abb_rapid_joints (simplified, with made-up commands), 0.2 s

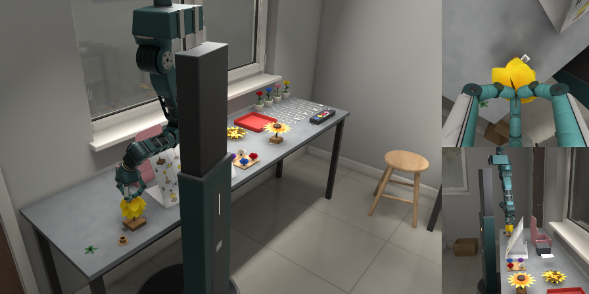R joints -89 -29 127 -41 -97 -95, 155 127 130, 1 0 -100, -100 5 -1, 6, tips 0 -10 136, 11 6 136, -10 6 136. Torso joints 790. Base. Camera -724 1050 996, 41 -79 -46, -89 -46 0
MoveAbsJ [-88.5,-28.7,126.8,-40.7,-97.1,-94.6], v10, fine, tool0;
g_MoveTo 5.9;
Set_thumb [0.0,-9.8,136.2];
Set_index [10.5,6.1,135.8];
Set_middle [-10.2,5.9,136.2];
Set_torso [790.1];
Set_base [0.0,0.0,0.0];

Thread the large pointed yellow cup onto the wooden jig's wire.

MoveAbsJ [-88.5,-28.7,124.1,-40.5,-94.9,-92.7], v60, fine, tool0;
g_MoveTo 0.0;
Set_thumb [0.0,-7.4,134.6];
Set_index [5.3,3.9,132.3];
Set_middle [-5.7,1.2,132.4];
